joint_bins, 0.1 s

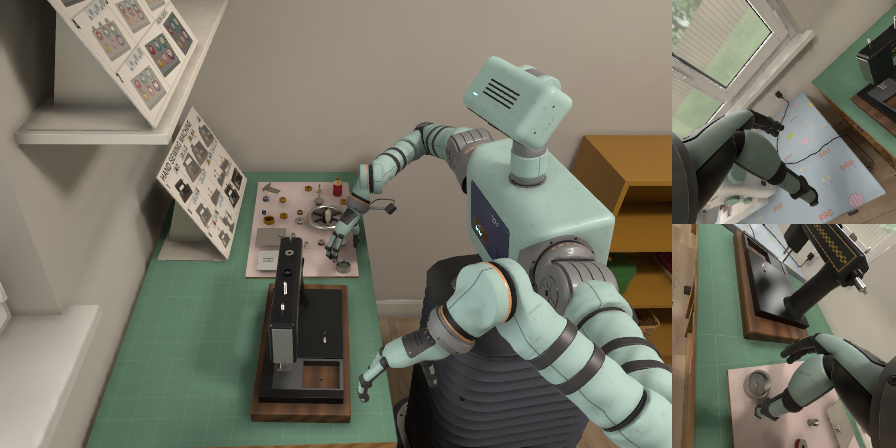R joints -2 70 -6 140 70 -67 36, 357 -268 70, 0 -1 -100, 84 54 -1, 69, tips 12 -1 104, 20 80 105, 5 80 105. L joints 15 93 31 125 122 -106 74, 414 362 342, 0 0 -100, -100 0 0, 81, tips 13 10 103, 18 -89 104, 3 -90 105. Torso joints 189. Base. Camera 604 809 966, -16 -79 -59, -98 18 3

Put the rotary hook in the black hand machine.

126 126 126 126 126 133 122 219 128 128 128 128 128 128 128 128 128 128 128 128 128 128 128 128 255 128 128 128 128 128 128 128 128 128 128 128 128 128
